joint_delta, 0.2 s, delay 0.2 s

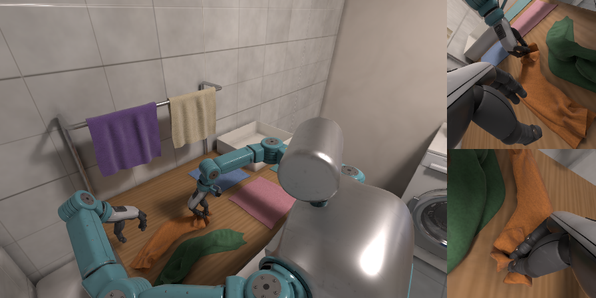R joints 103 12 -92 83 83 -70 19, 533 18 42, -19 -25 -95, 56 76 -32, 0, tips 14 37 126, 20 50 125, 3 48 126. L joints 89 40 -48 61 100 -100 -69, 597 286 132, 0 -1 -100, 1 100 -1, 50, tips 15 -14 124, 21 -79 126, 4 -79 125. Torso joints 185. Base. Camera 30 456 762, 57 -64 -51, -75 -66 -1

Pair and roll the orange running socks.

R508357494263567392396501t502516495i500494498m501495497 L500500500500500500500501t500500500i500499499m500500500
